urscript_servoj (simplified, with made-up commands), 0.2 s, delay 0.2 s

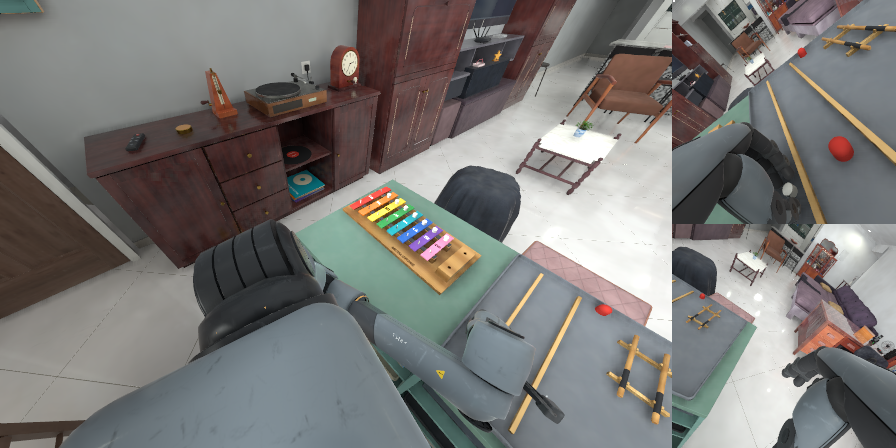R joints -31 69 75 126 94 -99 12, 336 -502 365, 0 0 -100, 100 0 0, 96, tips 17 -13 122, 29 106 123, 6 107 125, -18 107 121. L joints 15 26 -57 124 -9 -102 77, 438 55 24, -1 0 -100, -96 -28 1, 20, tips 16 -28 123, 25 -65 125, 6 -65 124, -13 -40 67. Torso joints 601. Base. Head 62 46. Camera 88 71 577, 33 61 -72, 88 -47 0
right: servoj([-0.5382, 1.2017, 1.3060, 2.2045, 1.6459, -1.7229, 0.2028])
right: rq_move(0)
right: set_thumb([0.017, -0.013, 0.122])
right: set_index([0.029, 0.106, 0.123])
right: set_middle([0.006, 0.107, 0.125])
right: set_ring([-0.018, 0.107, 0.121])
left: servoj([0.2623, 0.4599, -0.9874, 2.1690, -0.1598, -1.7727, 1.3378])
left: rq_move(201)
left: set_thumb([0.016, -0.028, 0.123])
left: set_index([0.025, -0.065, 0.125])
left: set_middle([0.006, -0.065, 0.124])
left: set_ring([-0.013, -0.040, 0.067])
set_torso([0.601])
set_base([0.000, 0.000, 0.0000])
set_head([1.0819, 0.8022])

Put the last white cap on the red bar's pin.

right: servoj([-0.5383, 1.2028, 1.3049, 2.2035, 1.6456, -1.7222, 0.2028])
left: servoj([0.2593, 0.4602, -0.9888, 2.1622, -0.1622, -1.7643, 1.3403])
left: rq_move(208)
left: set_thumb([0.017, -0.029, 0.123])
left: set_index([0.025, -0.062, 0.125])
left: set_middle([0.006, -0.063, 0.124])
left: set_ring([-0.013, -0.040, 0.066])
set_base([0.000, 0.000, 0.0001])
